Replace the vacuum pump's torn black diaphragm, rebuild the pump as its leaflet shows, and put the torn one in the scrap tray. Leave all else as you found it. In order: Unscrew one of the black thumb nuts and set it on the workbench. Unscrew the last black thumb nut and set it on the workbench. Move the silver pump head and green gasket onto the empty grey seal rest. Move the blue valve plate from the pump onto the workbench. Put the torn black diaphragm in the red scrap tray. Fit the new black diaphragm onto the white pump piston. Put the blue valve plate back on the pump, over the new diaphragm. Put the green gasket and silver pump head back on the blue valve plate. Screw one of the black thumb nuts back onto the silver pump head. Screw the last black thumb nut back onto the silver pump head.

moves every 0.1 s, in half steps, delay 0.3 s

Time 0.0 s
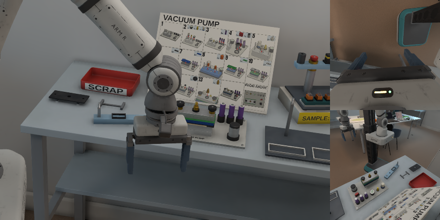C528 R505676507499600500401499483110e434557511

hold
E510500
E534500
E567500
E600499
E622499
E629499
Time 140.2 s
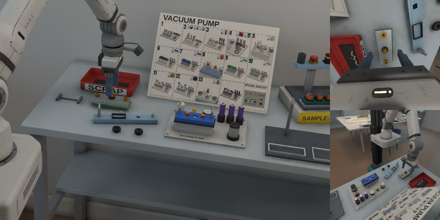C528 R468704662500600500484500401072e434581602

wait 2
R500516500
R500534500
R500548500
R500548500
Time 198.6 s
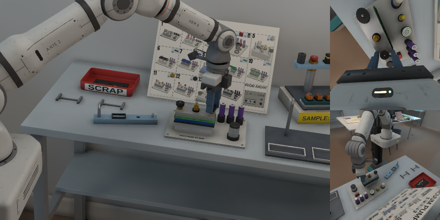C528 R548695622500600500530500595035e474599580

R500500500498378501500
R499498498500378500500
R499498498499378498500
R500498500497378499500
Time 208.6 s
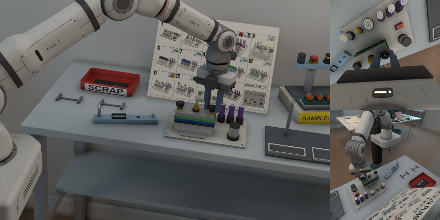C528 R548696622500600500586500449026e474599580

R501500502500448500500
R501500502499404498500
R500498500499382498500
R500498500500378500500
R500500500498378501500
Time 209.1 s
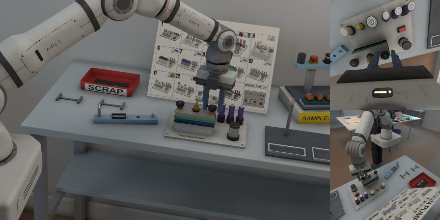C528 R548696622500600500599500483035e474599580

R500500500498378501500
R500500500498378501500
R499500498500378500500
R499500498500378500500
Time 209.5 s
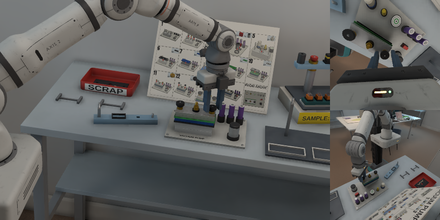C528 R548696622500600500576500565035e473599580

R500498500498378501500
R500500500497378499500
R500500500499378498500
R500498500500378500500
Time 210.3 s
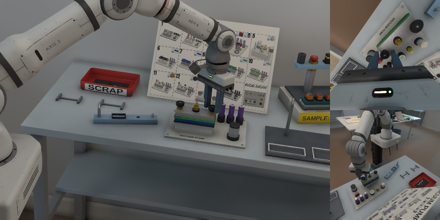C528 R548695622500600500421500561035e474599580

R500500500498378501500
R500500500500378500500
R500500500500378500500
R500500500499378498500
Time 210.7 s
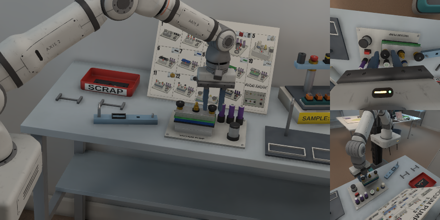C528 R548696622500600500403500477035e474599580

R500500500497378499500
R500498500497382499500
R500500500500392500484
R499500498500430500500
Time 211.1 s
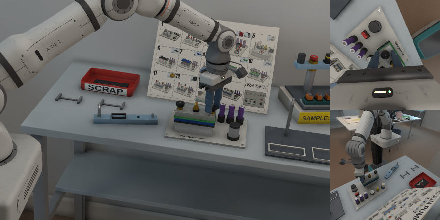C528 R548696622500600500456500410035e473599580

R499500498500480500500
R501498502500542500500
R501498502502594499500
R501498502502618499500
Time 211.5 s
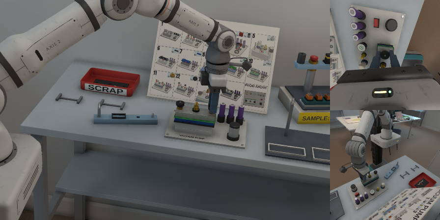C528 R548696622500600500505500400025e474599580

R501500502502622499490
R501500502503622501500
R501500502503624501500
R501500502502624499500
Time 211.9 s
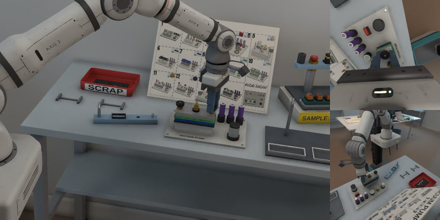C528 R548696622500600499436500424025e473599580

R501500502502622499500
R501500502502622499500
R501500502504622498500
R501500502504622498500
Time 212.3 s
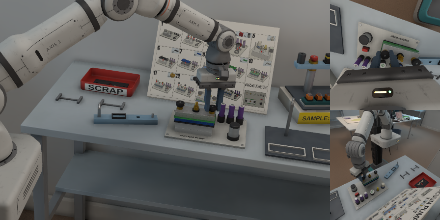C528 R548696622500600499400500502025e474599581

R501500502502622499500
R501500502500622500500
R501500502502624499500
R501500502502624499500
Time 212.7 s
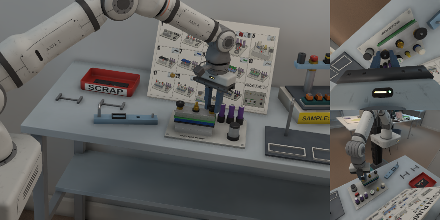C528 R548696622500600500438500579025e474599580

R501500502502622499500
R501500502502622499500
R501500502502622499500
R501500502502622499500
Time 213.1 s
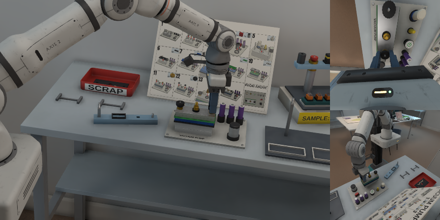C528 R548696622500600499522501597025e474599580

R501500502504622498500
R501500502504622498500
R501500502504622498500
R501500502504622498500
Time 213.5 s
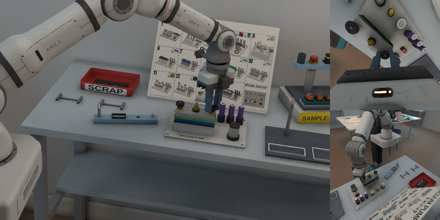C528 R548696622500600499590501544025e474599581

R501500502502614499500
R501500502502574499500
hold
hold
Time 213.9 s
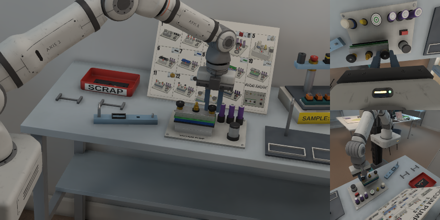C528 R548696622500600500592500460025e474599580

hold
R500500500499500498514
R500500500499500498510
hold
hold
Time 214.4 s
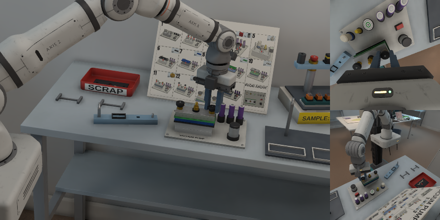C528 R548696622500600500586500449025e474599580

R500498500500474500500
R500498500500430500500
R500500500500398500500
R500500500498388501500
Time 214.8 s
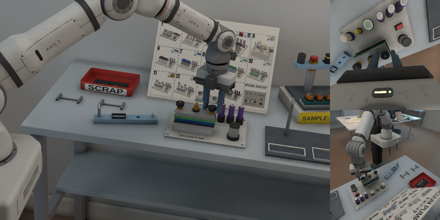C528 R548696622500600500589500455035e474599580

R500500500498386501500
R500500500498386501500
R499500498500386500500
R500500500500384500500
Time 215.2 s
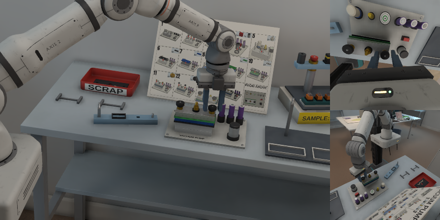C528 R548696622500600500595500530035e474599580

R500500500499384498500
R500500500497386499500
R500498500498386501500
R500498500498386501500
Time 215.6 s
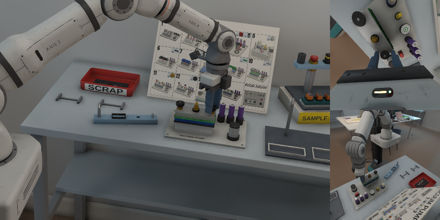C528 R548696622500600500542500591035e474599580

R500500500500386500500
R500500500500386500500
R500500500497386499500
R500500500497386499500
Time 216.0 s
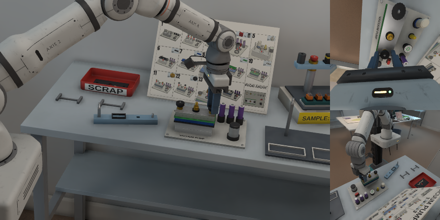C528 R548696622500600500461500592035e474599580

R498500501498384501500
R499500498498384501500
R502500499500386500500
R500498500500386500500
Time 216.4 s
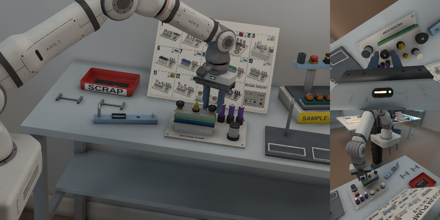C528 R548696622500600500406500533035e474599580

R500500500499386498500
R500500500499386498500
R500500500497386499500
R500498500498386501500
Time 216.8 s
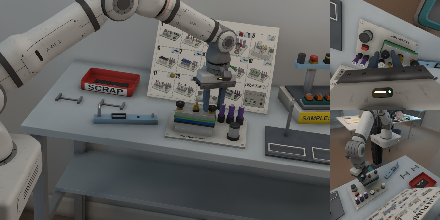C528 R548696622500600500412500453035e474599580

R500500500498386501500
R500500500500386500500
R500500500500410500484
R500498500500454500500
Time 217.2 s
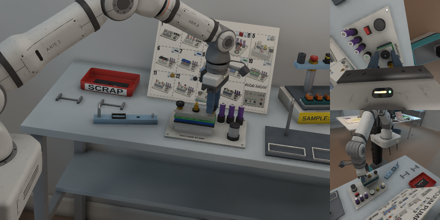C528 R548696622500600500475500403035e474599580

hold
hold
hold
hold
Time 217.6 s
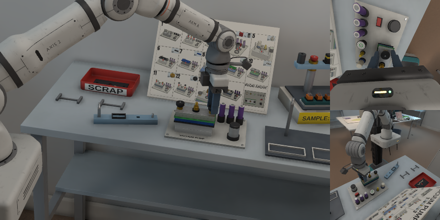C528 R548696622500600500516500401026e474599580

hold
R498500501500500500492
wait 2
R498500501500546500500
R498500501502592499500
R498500501502614499500
R498500501502616499500
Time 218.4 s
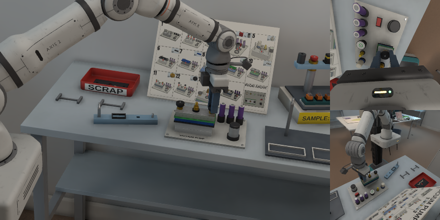C528 R548696622500600500505500400024e474599580

R499500503502618499500
R499500503502618499500
R499500503502618499500
R499500503504616498500
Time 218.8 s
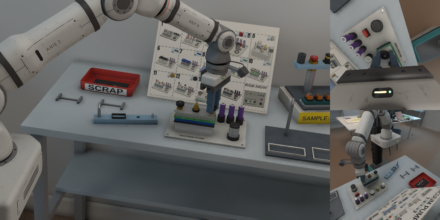C528 R548696622500600499430500429024e474599580

R499500503504616498500
R499500503504618498500
R501500502504618498500
R501500502504616498500
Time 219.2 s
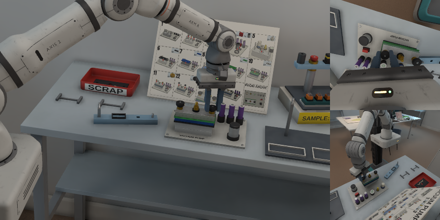C528 R548696622500600499400500504024e474599580

R501500502502616499500
R501500502502612499500
R501500502502586499500
R501498502502556499500
